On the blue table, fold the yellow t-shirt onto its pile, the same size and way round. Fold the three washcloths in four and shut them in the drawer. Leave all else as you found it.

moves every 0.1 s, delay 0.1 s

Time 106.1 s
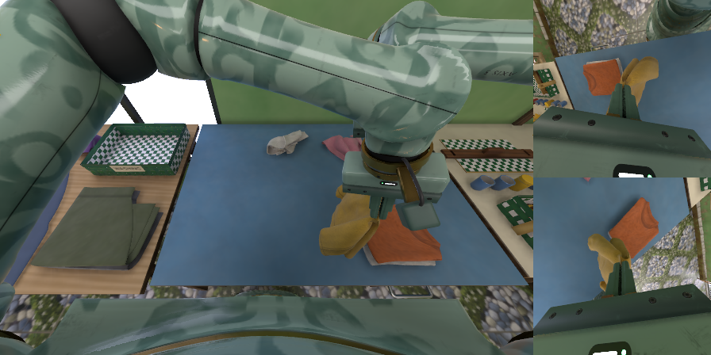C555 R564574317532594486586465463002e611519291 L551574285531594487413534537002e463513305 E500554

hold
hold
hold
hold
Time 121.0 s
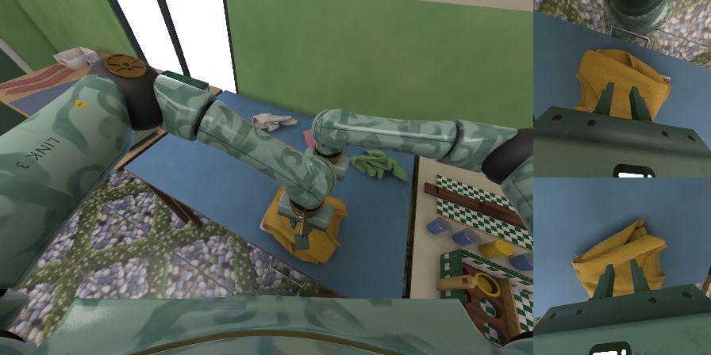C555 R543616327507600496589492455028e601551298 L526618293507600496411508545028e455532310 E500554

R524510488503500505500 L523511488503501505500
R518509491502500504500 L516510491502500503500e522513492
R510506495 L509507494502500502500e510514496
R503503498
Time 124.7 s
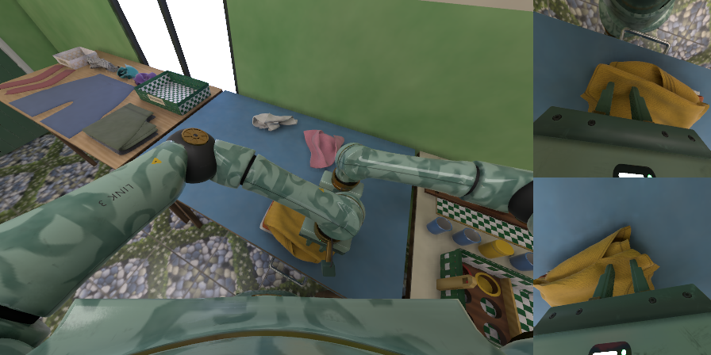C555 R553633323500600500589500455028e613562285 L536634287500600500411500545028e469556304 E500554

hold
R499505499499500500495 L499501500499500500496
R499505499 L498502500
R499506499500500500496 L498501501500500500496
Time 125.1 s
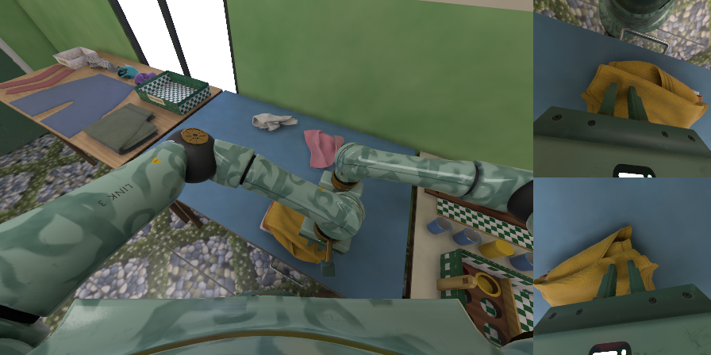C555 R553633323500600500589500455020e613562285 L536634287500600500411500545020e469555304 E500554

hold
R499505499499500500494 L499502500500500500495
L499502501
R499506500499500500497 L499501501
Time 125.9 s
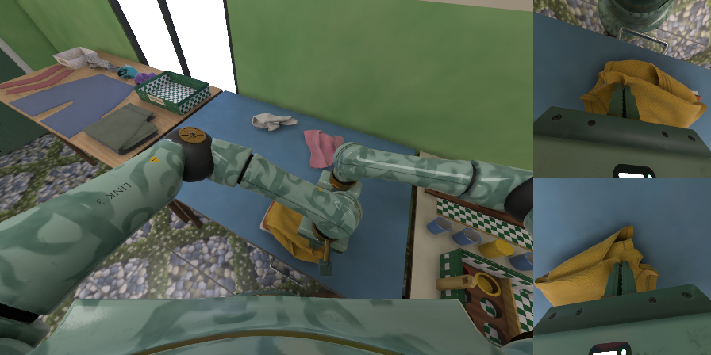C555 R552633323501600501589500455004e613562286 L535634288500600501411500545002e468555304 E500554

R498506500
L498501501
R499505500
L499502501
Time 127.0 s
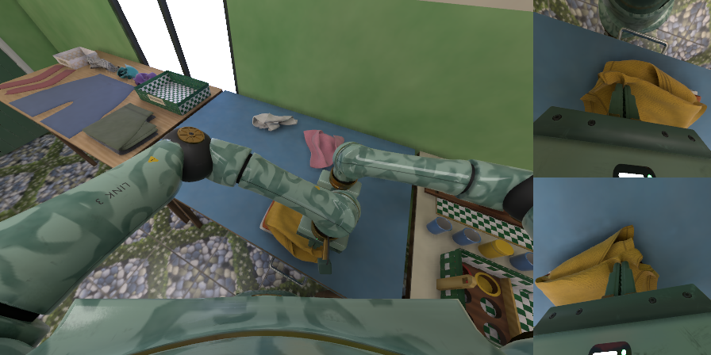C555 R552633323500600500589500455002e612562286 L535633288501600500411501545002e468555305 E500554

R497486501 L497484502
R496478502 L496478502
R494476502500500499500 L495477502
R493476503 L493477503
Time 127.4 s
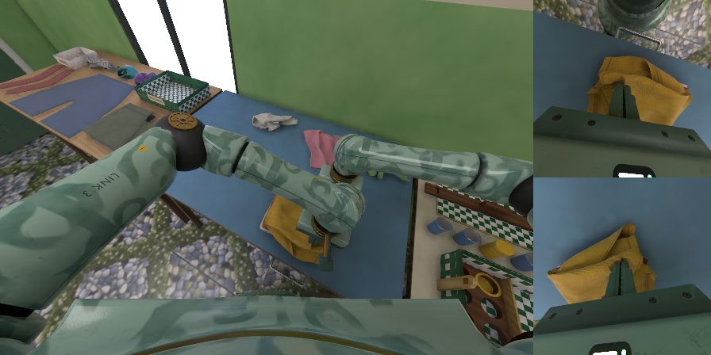C555 R550626324500600500589500455002e612559287 L533626288500600501411500545002e466550306 E500554

R492477504499500499500 L492478504499500500500
R491478505498500498500 L491478504499500499500
R489480505 L489479504498500498500
R488480506499500498500 L487480505498500498500
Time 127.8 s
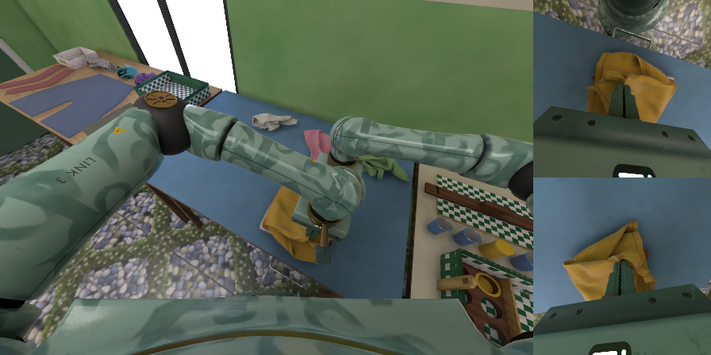C555 R547616326502600499589498455002e610554291 L529616290501600500411501545002e462543308 E500554

R487481506499500497500 L487481506498500497500
R486482507498500496500 L486482507498500497500
R484484508498500496500 L484484507498500497500
R483485509498500496500 L483486508498500497500
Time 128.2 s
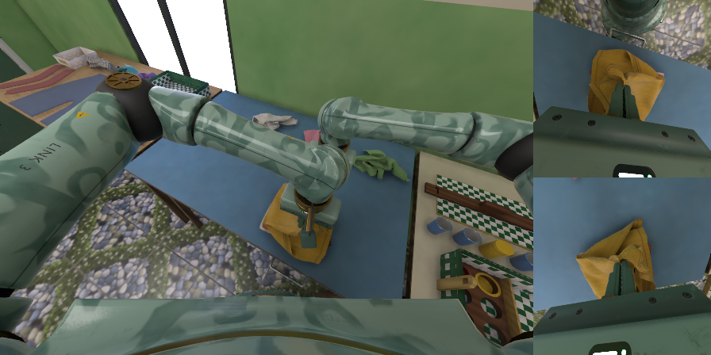C555 R541608329506600496589493455002e603548297 L523608293506600497411507545002e452538311 E500554

R483487509498500496500 L482487509498500497500
R483489508498500496500 L483488508498500496500
R487492506499500497500 L487492506498500497500
R492495504499500498500 L492495504498500498500
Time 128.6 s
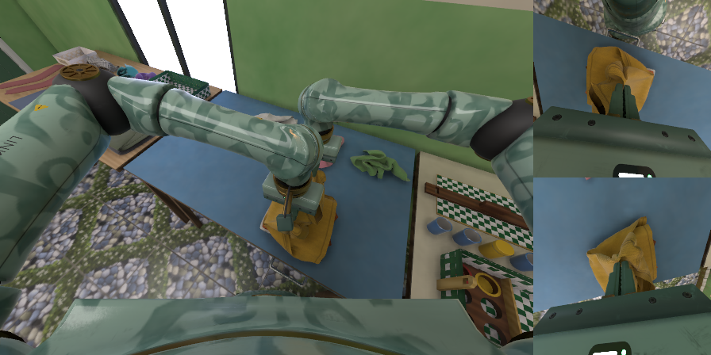C555 R533603332512599493588486456002e593543304 L516602297512599494411513545002e440536312 E500554

R497498502 L497498501
R499499500
hold
hold
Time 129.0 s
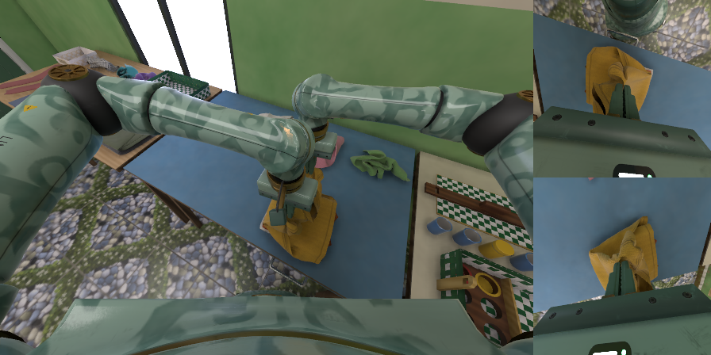C555 R532602333513599492588485456002e590542305 L515602298513599493412515544002e437536312 E500554

hold
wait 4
B502504500
B506511500
B511519500
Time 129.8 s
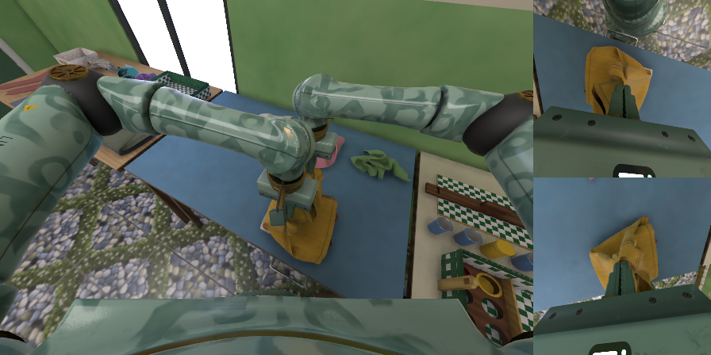C555 R532602333513599492588485456002e590542306 L514602298512599493412514544002e436536312 E500554

B515527500
B518533499
L499499500 B521537499
B522539499
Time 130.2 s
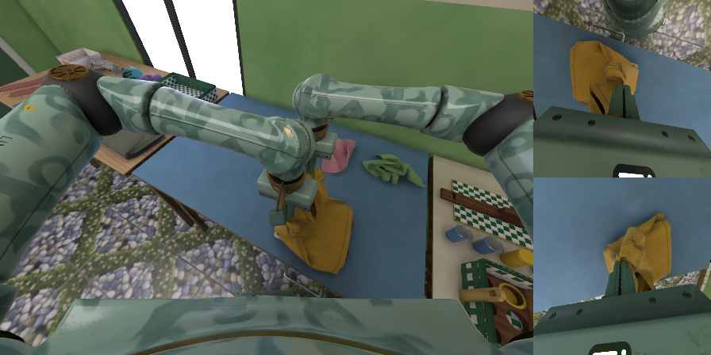C555 R532602333513599492588485456002e592542304 L515602298513599493412514544002e439536311 E500554

B522539499
B521538499
B519535500
B517529500
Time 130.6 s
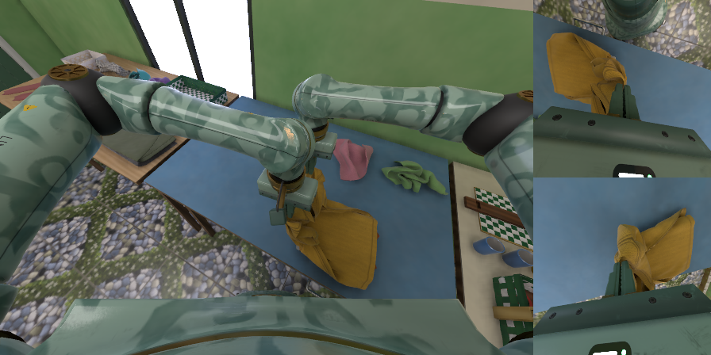C555 R532602333513599492588485456002e592542304 L515602298513599493412515544002e439536311 E500554

B513522499
B507514500
hold
hold
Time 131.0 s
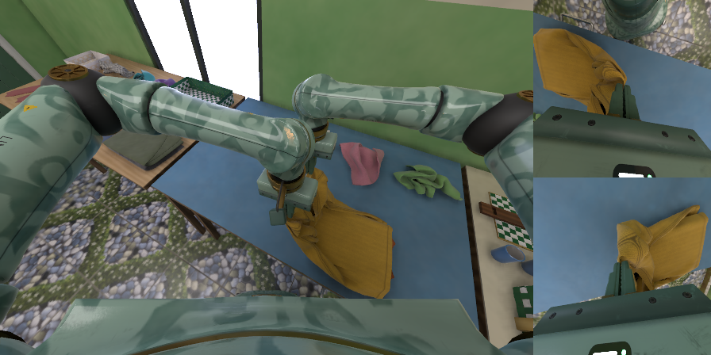C555 R532602333513599492588485456002e590542305 L515602298513599493412515544002e437536311 E500554

hold
hold
hold
hold
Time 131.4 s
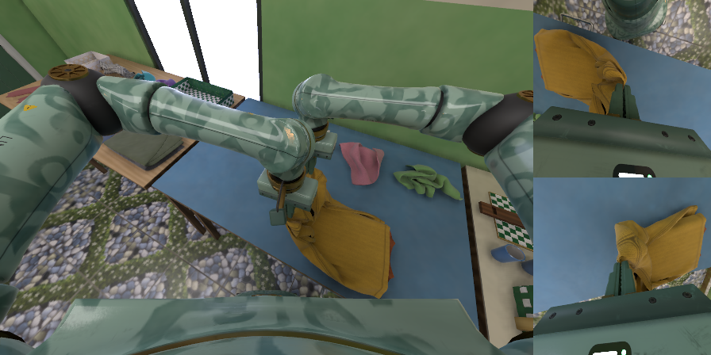C555 R532602333513599492588485456002e590542305 L515602298513599493412514544002e437536312 E500554

hold
hold
hold
R497503501 L497503501
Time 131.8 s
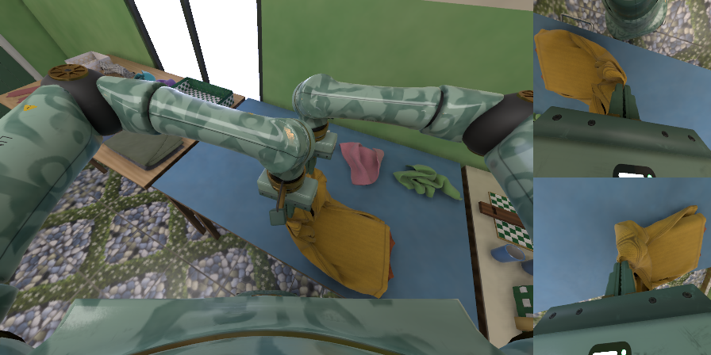C555 R532602333513599492588485456002e590542305 L515602298513599493412514544002e437536312 E500554

R494507502499500499500 L494507502499500499500
R490512503499500498500 L490512503499500497500
R488515505499500497500 L487516504499500497500
R488516505499500497500 L487518504498500497500
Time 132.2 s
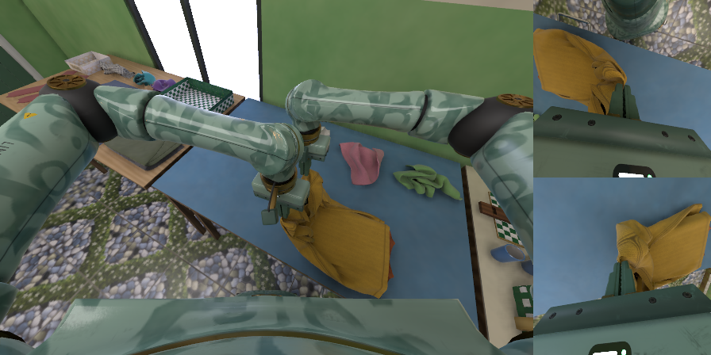C555 R529606334515598491588482456002e586544307 L511606299515599492412517544002e433539312 E500554

R488517505499500497500 L488518504498500497500
R489518504499500497500 L488518504499500497500
R489518504 L489519504499500497500
R490518504500499498500 L490519503499500497500
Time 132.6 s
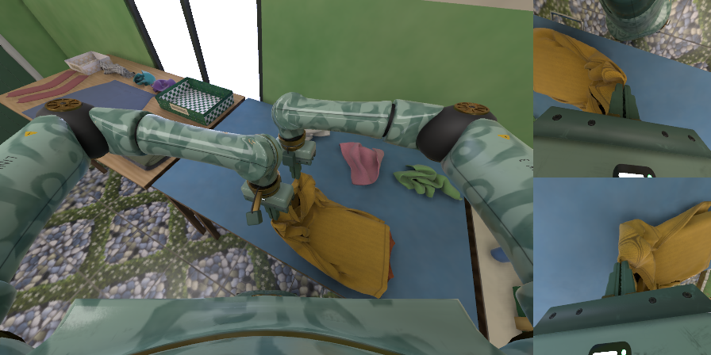C555 R524614337519597488587477456002e577548309 L506614301519598489413522544002e425547310 E500554

R491519503499499497500 L490520503499500498500
R491520503499500497500 L491520503498500497500
R492519503499500498500 L492520503498500497500
R493520503499500498500 L492521502499499497500
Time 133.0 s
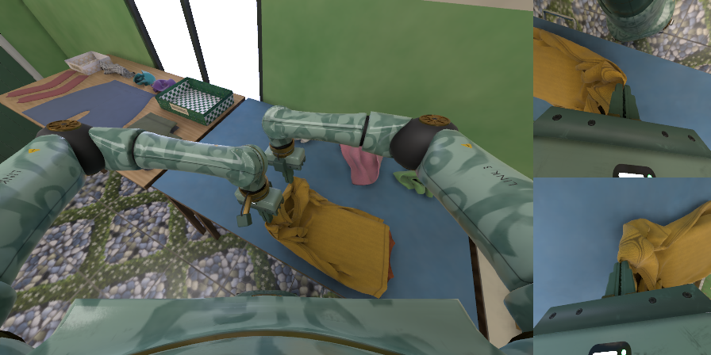C555 R520623338523596486586473457002e568554309 L502623303523596486414527543002e419554307 E500554

R493521503499500497500 L493521502499500498500
R493521502 L493521502499500498500
R494521502500500498500 L494521502499500497500
R495521502500500497500 L495521502499500497500
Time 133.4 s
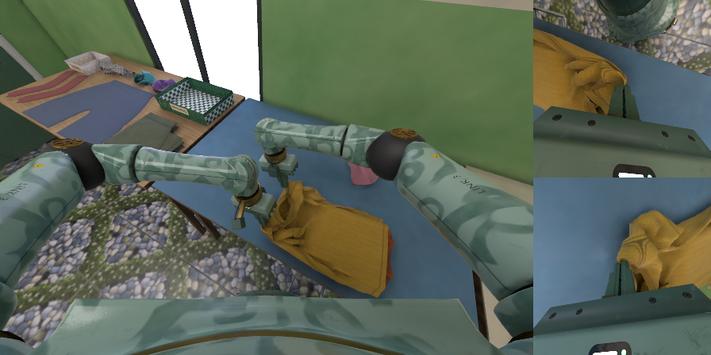C555 R517632340527595484585469458002e560560307 L499632304527595485415531542002e415561303 E500554

R495520502499500497500 L495520501499500498500
R496515501 L496515501499500498500
R498509500 L499509500
L500504500
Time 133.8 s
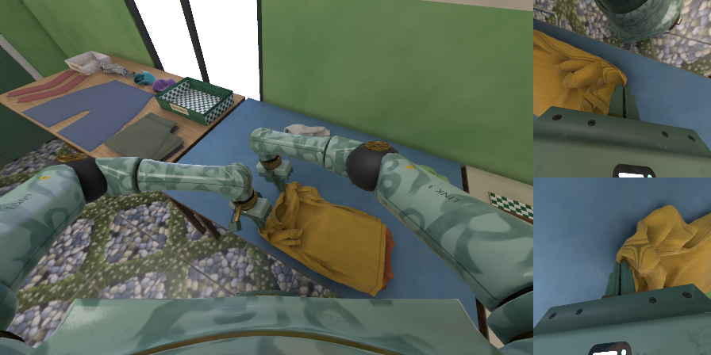C555 R515640340530594483584466458002e551565305 L497640305530594483416534542002e413567300 E500554

R500501500
hold
hold
hold
hold
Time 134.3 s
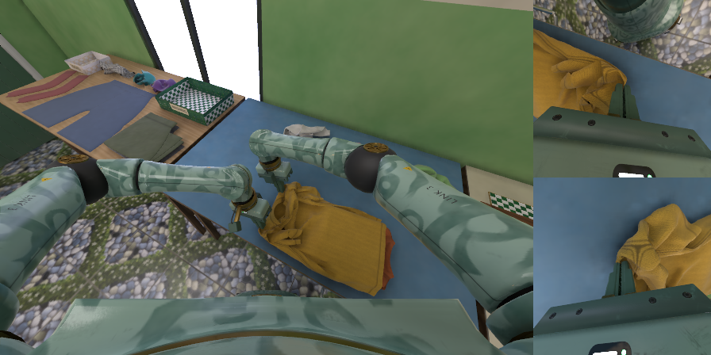C555 R515641340529594483584466458002e550566305 L497641305530594483416534542002e413568300 E500554

R499499500500500500516 L499499500500500501515
R497498502501500502500 L497498501501500502500
R489496506504500506500 L490496505503500505500
R482494510506500510511 L483494510505500508511
R483490510507500512500 L481490512505500509500
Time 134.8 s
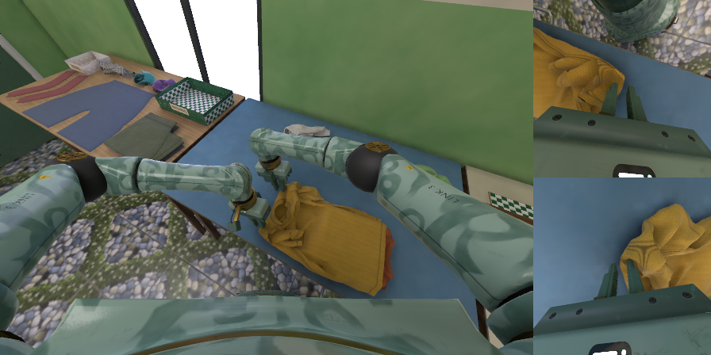C555 R513640342526596486585471457018e551565305 L495640306526595485415530543017e413566301 E500554

R488487508506500512500 L482487511504500508500
R496482506505500509500 L488482508503500507500
R502478504503500506500 L493478507503500505500
R504477504502500504500 L497477505502500504500
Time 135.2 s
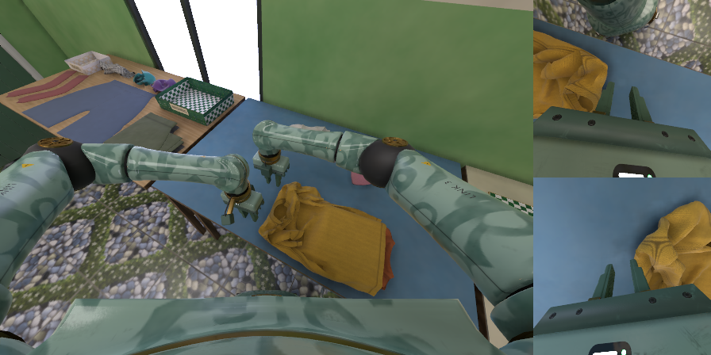C555 R507635346510599495589489455029e559563306 L488635311515599492412517544028e412559303 E500554

R505477503501500503500 L498477505501500503500
R505477503501500502500 L500476504501500502500
R505477503 L501477503501500502500
R504483501 L500483502
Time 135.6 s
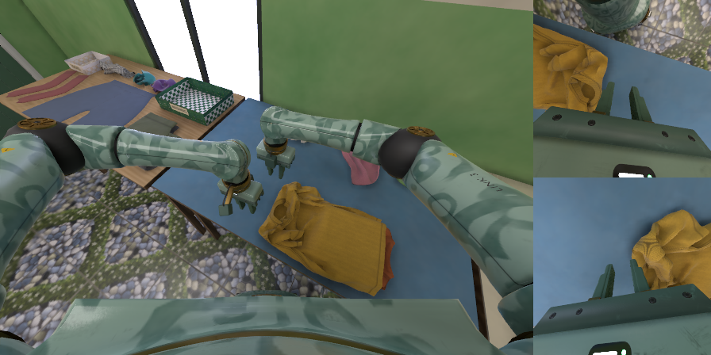C555 R509624347505600498589494455029e566558308 L487624313511599494411512544028e412551305 E500554

R503490500 L500489501500500501500
R502495500
R501498500500500501500
hold
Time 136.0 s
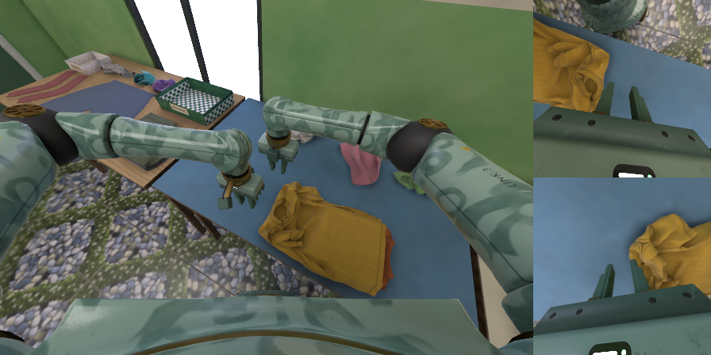C555 R511619348505600498589494455029e568555308 L487619314509599495411510544028e413547306 E500554

R500500500500500500500
hold
hold
B500501499
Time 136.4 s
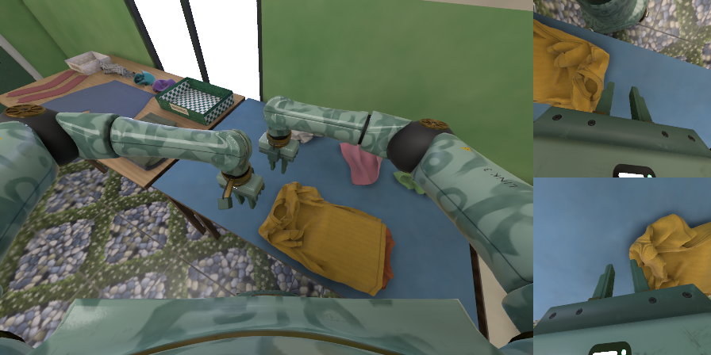C555 R511619348504600498589495455029e568556308 L487619314509599495411510544028e413547306 E500554

R500499499 B501506492
B504517480
B507528466
B509538453
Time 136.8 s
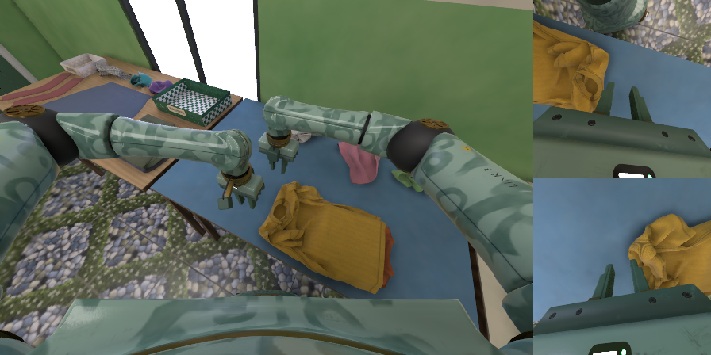C555 R510619348504600498589495455029e567555309 L487619314508600495411510544028e412547307 E500554

B511547443
B514554435
B516558429
B516559427
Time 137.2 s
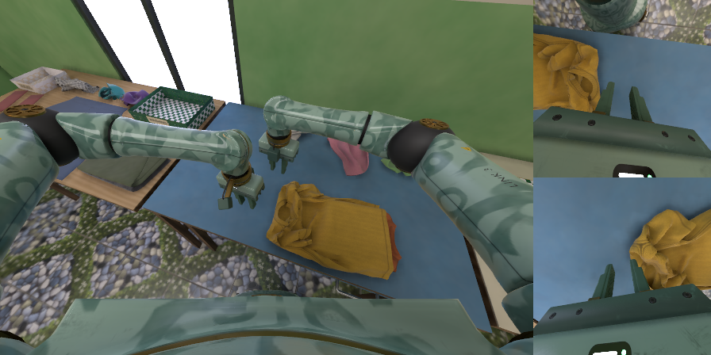C555 R511619348504600498589495455029e568556309 L487619314509599495411510544028e412547307 E500554

B515558429
L501499499 B514555433
B513549440
B510541450
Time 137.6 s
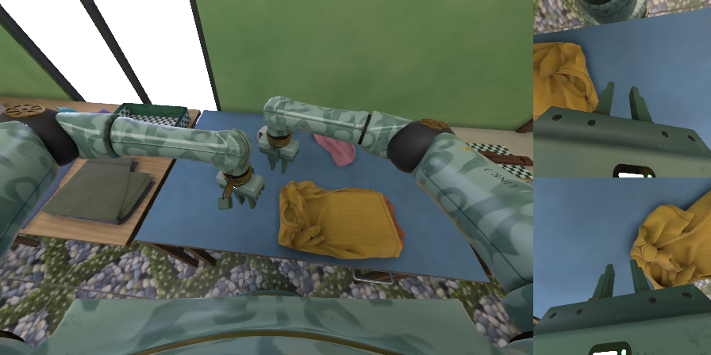C555 R511619348504600498589495455029e568555309 L487619314509599495411510544028e413547306 E500554

B507531462
B504520476
B502509490
hold
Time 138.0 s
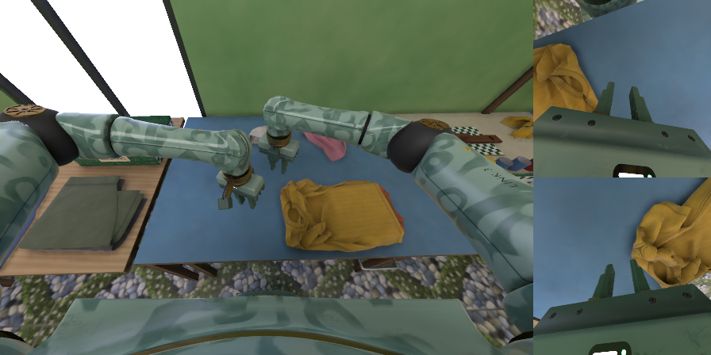C555 R511619348504600498589495455029e568555308 L487619314509599495411510545028e413547306 E500554

hold
hold
hold
hold
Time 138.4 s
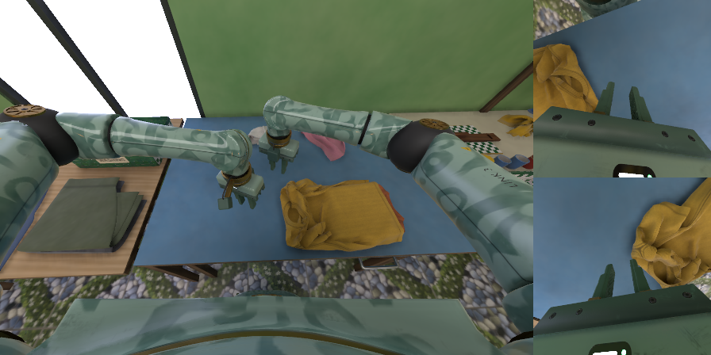C555 R511619348504600498589495455029e568555308 L487619314509599495411510544028e412547306 E500554

hold
R504499498500504500500 L499499502501504500500
R509499495501508500500 L498499506501508501500
R514498493501512500500 L498500509502512501500
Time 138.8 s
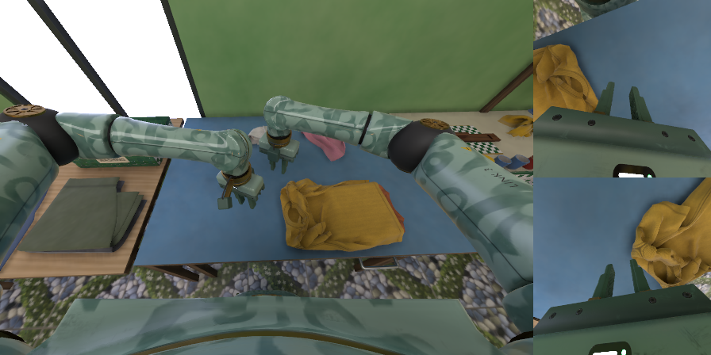C555 R512619347504600498587495452029e571555308 L487619315508600495413510548028e413547306 E500554

R518498492501515501500 L498500511502515501500
R519498490501517501500 L497500512502517501500
R519499490500517500500 L498500513502518501500
R518499490500517500500 L498499512502517501500
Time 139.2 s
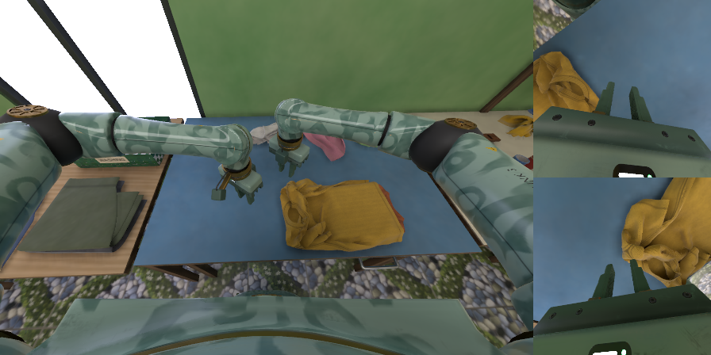C555 R518618344503600499576497435029e578554307 L486619319506600496424507565028e413548306 E500554

R517499489500517501500 L498499512502517502500
R516499488500517501500 L498500511502517502500
R515499489500517500500 L499500511502517501500
R513498489500517500500 L499499511502517501500
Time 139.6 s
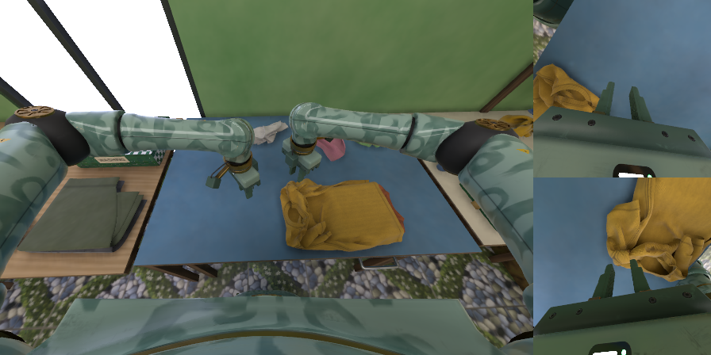C555 R526618340501600499557499418029e588553304 L485619324503600497444504583028e415548307 E500554

R512498488500517500500 L499499510502517501500
R512499488500517500500 L499499510501517501500
R510500488500517500500 L499500509501517501500
R508500487500517500500 L499500509501517501500
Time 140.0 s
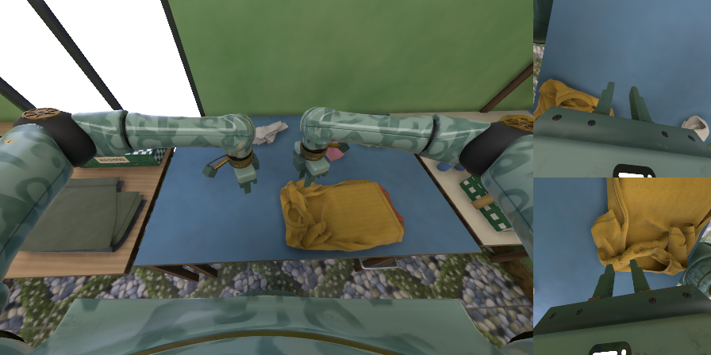C555 R532618335500600500533500406029e595551302 L485619329501600499468501595028e417549307 E500554

R506499486500517500500 L499500509501518500500
R504499486500517500500 L500499508500518500500
R502499487499518500500 L500499508500517500500
R501500486499517500500 L502500508501517500500
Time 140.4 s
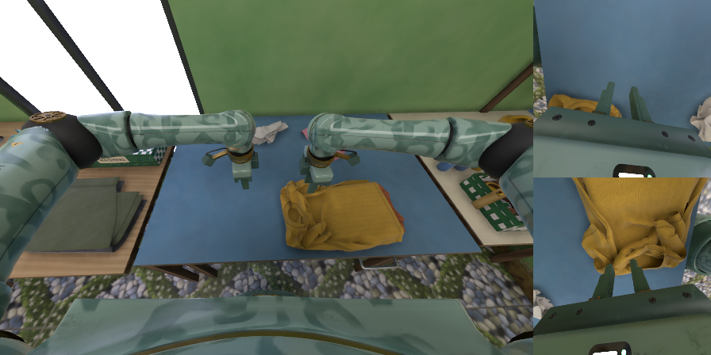C555 R534618329500600501507501400029e600549300 L484619333500600500494500600028e418551307 E500554

R501500485500517499500 L504500508501517500500
R501500485500517499500 L506500507500517500500
R501500484499517500500 L508500508500517500500
R501500483499517500500 L511501508500517500500
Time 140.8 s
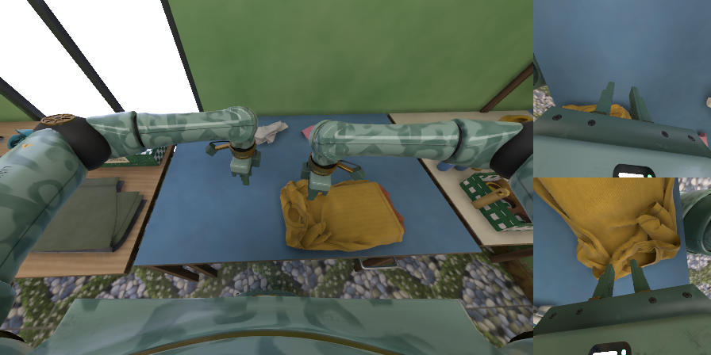C555 R535618323500600501480501402029e601548299 L486619337500600500521500598028e421552308 E500554

R501500483500517500500 L512501508500517500500
R500501482500517500500 L514501507501517500500
R500501482500518500500 L515501507501517499500
R501501482499518499500 L516501507500518499500
